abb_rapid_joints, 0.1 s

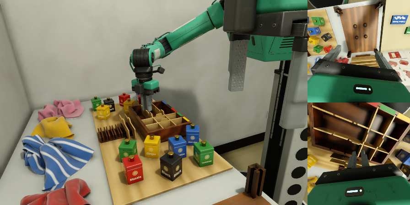R joints 61 22 -81 99 64 -92 29, 516 -28 869, -2 -1 -100, -72 69 1, 15. L joints -48 81 61 120 91 -104 23, 385 528 1100, 0 0 -100, 0 100 0, 110. Torso joints 696. Base. Camera 527 753 1187, -5 -93 -35, -100 7 -6
T_ROB_R: MoveAbsJ [61.2,21.8,-81.1,99.3,64.0,-92.5,28.7], vmax, fine, tool0;
T_ROB_R: g_MoveTo 15.3;
T_ROB_L: MoveAbsJ [-47.6,81.1,60.9,120.2,91.2,-104.2,23.0], vmax, fine, tool0;
T_ROB_L: g_MoveTo 110.0;
Set_torso [696.4];
Set_base [0.0,0.0,0.0];

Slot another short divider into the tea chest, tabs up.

T_ROB_R: MoveAbsJ [63.8,20.5,-82.8,94.3,65.5,-90.1,9.1], vmax, fine, tool0;
